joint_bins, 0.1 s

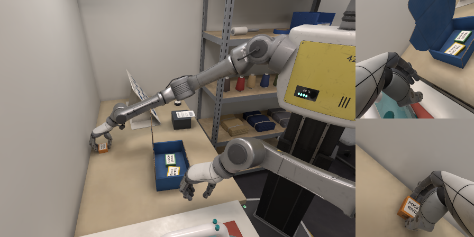R joints 15 55 -8 44 66 -28 -8, 543 -822 21, 12 -6 -99, 89 -43 14, 41, tips 12 12 134, 25 69 135, 7 68 135, -12 67 132. L joints 65 18 -81 103 41 -56 42, 520 -189 171, -1 0 -100, -45 89 0, 27, tips 15 -29 134, 24 -72 136, 7 -73 135, -12 -73 131. Torso joints 847. Base. Camera 874 47 700, -63 -58 -51, -67 74 0

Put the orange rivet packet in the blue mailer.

118 134 132 148 116 121 148 63 128 128 128 128 128 128 128 128 128 128 128 128 128 128 128 129 128 128 128 67 128 128 128 128 128 128 128 128 128 128 128 128 128 128 128 128
